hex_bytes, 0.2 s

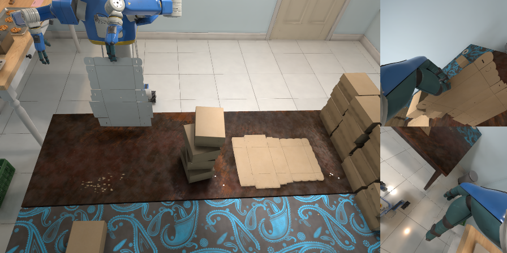R -784 961 1280, -2 93 37, 6 37 -93, 96, tips 15 -12 123, 21 106 124, 4 106 125. L -302 722 946, 1 96 -27, -7 27 96, 0, tips 16 -39 124, 22 -49 125, 5 -50 124. Base. Camera 1179, 4 78 62, 100 -5 0

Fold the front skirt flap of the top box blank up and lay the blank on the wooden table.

8008008008008008000008008008008008008008008008008FF5E98CB8DE7FD7E5FFF800800800800800800800800800800800800
